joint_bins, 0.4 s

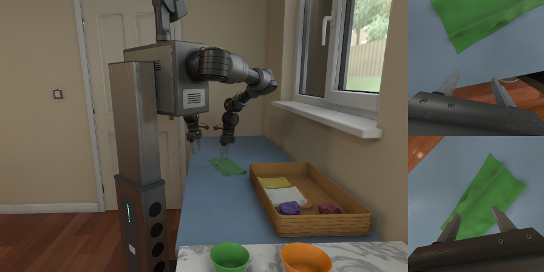R joints 82 2 -120 89 -50 -4 67, 443 2 877, -6 17 -98, 94 34 0, 70. L joints 76 30 -114 117 -58 -27 100, 388 172 879, 5 -13 -99, -94 -34 0, 70. Torso joints 863. Base. Camera -623 -879 1299, 70 68 -22, 70 -72 -2

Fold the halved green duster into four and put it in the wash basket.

135 128 114 107 141 160 68 163 123 97 135 120 113 118 204 162 127 128 128 128
